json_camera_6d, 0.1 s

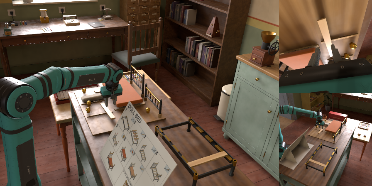R -164 58 1514, -13 72 68, -92 17 -35, 35. Base. Camera 889, 3 -87 -49
{"arm": {"position": [-0.164, 0.058, 1.514], "rotation": [0.369, 0.674, -0.639, -0.920, 0.169, -0.353], "gripper": 0.035}, "base": [0.000, 0.000, 0.000]}

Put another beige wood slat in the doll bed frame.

{"arm": {"position": [-0.183, 0.068, 1.540], "rotation": [0.401, 0.671, -0.624, -0.905, 0.182, -0.385], "gripper": 0.035}, "base": [0.000, 0.000, 0.000]}
